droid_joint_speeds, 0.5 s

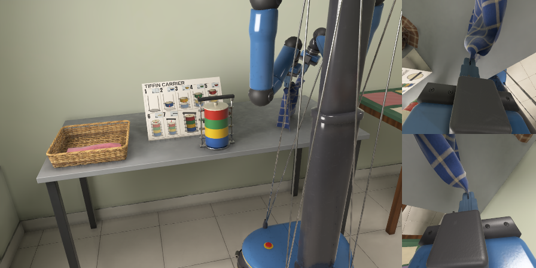R joints 3 7 118 16 -110 -130, 495 -177 257, 25 25 -93, 66 66 36, 2. L joints -50 -7 133 -13 -105 -2, 339 -19 257, 38 -12 -92, -69 -70 -19, 2. Torso joints 807. Base. Camera -1115 692 715, 90 -16 -42, -19 -98 -4

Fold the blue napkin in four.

[0.00, -0.01, -0.01, 0.00, 0.02, -0.01, 0.98, 0.00, -0.01, -0.01, 0.00, 0.02, 0.01, 0.95, 0.026, 0.000, 0.000, 0.000]
